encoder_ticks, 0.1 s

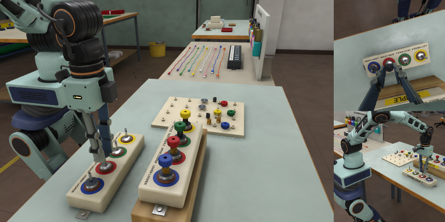R joints 88 46 63 104 -47 61 -7, 386 -327 951, 0 0 -100, -1 100 0, 27. Torso joints 367. Base. Camera 661 -720 1277, -26 85 -46, 96 27 -3
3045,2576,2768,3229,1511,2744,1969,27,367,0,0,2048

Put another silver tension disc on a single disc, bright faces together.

3042,2578,2764,3231,1508,2740,1971,23,367,0,0,2048
